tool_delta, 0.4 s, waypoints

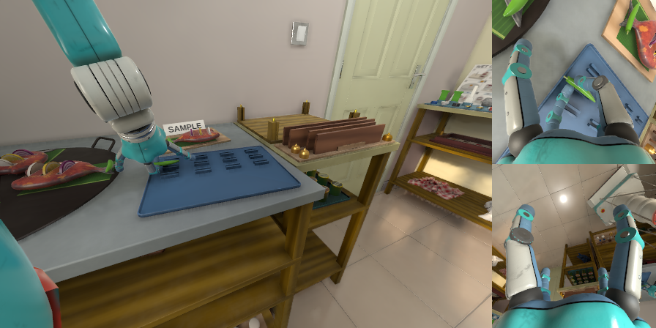R 435 -92 -163, 0 100 0, -77 0 64, 126, tips 0 -73 123, 72 0 123, 0 72 123, -72 0 123. L -213 193 384, -18 80 57, -26 -60 76, 6, tips 0 10 123, 75 0 122, 0 -10 123, -83 0 119. Base. Head 40 27. Camera 221, 0 45 89, 100 0 0

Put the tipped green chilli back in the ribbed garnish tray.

R500500500i500500500 L500497505500500500494t500491496i500500500m500513493r498500498 B500500500
